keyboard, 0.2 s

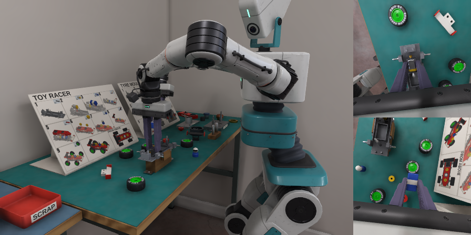R -97 273 1111, -13 96 -26, -90 0 44, 29. L -79 306 865, 3 100 6, -89 0 45, 23. Base. Camera 392, 0 22 97, 100 -1 0

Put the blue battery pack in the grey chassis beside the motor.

R> x29 L> a1 f1 s1 x22
